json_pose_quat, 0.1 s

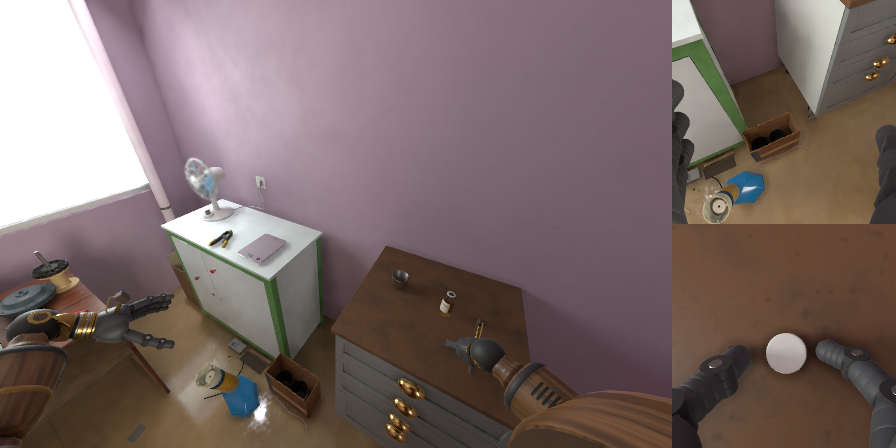R 450 -546 17, 44 -37 -82, -64 -77 0, 45, tips 0 -32 145, 23 103 129, 0 30 147, -23 103 129. L 661 337 196, 29 -76 -57, -95 -30 -8, 126, tips 0 76 145, 23 -74 147, 0 -74 147, -23 -74 147. Head -15 32. Camera 137 -23 777, 82 -22 -52, -26 -97 0
{"right": {"position": [0.450, -0.546, 0.017], "rotation": [0.102, 0.897, -0.323, 0.284], "gripper": 0.045, "thumb": [0.000, -0.032, 0.145], "index": [0.023, 0.103, 0.129], "middle": [0.000, 0.030, 0.147], "ring": [-0.023, 0.103, 0.129]}, "left": {"position": [0.661, 0.337, 0.196], "rotation": [0.242, 0.704, -0.540, 0.393], "gripper": 0.126, "thumb": [0.000, 0.076, 0.145], "index": [0.023, -0.074, 0.147], "middle": [0.000, -0.074, 0.147], "ring": [-0.023, -0.074, 0.147]}, "head": [-0.258, 0.551]}

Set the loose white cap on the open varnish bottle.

{"right": {"position": [0.449, -0.546, 0.016], "rotation": [0.102, 0.897, -0.323, 0.283], "gripper": 0.040, "thumb": [0.000, -0.027, 0.145], "middle": [0.000, 0.025, 0.147]}}
